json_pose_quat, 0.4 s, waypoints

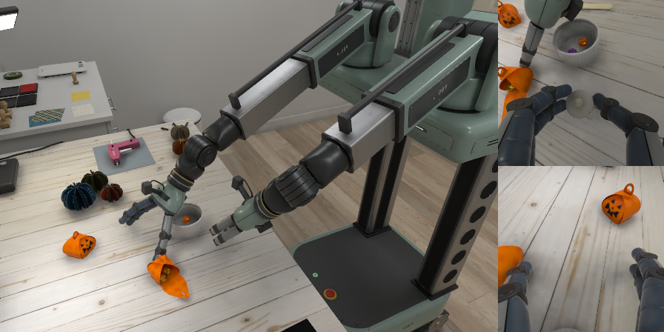R 801 40 25, 69 14 -71, 28 -96 9, 126, tips 0 -75 146, 12 74 147, -12 74 147. L 626 137 58, 37 -54 -75, -90 -39 -17, 29, tips 0 23 145, 12 -20 145, -12 -25 146. Camera 826 707 623, -34 -76 -55, -91 41 -1
{"right": {"position": [0.801, 0.040, 0.025], "rotation": [0.014, -0.913, -0.148, -0.381], "gripper": 0.126, "thumb": [0.000, -0.075, 0.146], "index": [0.012, 0.074, 0.147], "middle": [-0.012, 0.074, 0.147]}, "left": {"position": [0.626, 0.137, 0.058], "rotation": [0.122, 0.767, -0.537, 0.330], "gripper": 0.029, "thumb": [0.000, 0.023, 0.145], "index": [0.012, -0.020, 0.145], "middle": [-0.012, -0.025, 0.146]}}

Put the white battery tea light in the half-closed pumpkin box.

{"left": {"position": [0.716, 0.186, 0.057], "rotation": [0.083, 0.826, -0.440, 0.341], "gripper": 0.013, "thumb": [0.000, 0.020, 0.145], "middle": [-0.012, -0.020, 0.145]}}
